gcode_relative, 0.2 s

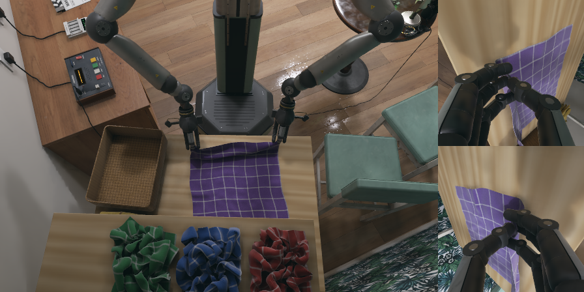R 543 -185 816, 61 11 -79, -78 -14 -62, 0, tips 0 -3 145, 23 -1 145, 0 13 149, -23 -5 144. L 511 182 819, 59 -10 -80, 79 -14 60, 0, tips 0 3 144, 23 -7 145, 0 -10 149, -23 5 144. Base. Camera 1026 -31 2008, -38 -3 -93, -3 100 -3

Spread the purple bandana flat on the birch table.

T1 G91 G1 X-14.5 Y0.0 Z-14.3 A-0.5 B0.7 C0.0 S0.0
T2 G91 G1 X-15.7 Y0.2 Z-16.0 A0.2 B0.5 C0.0 S0.0
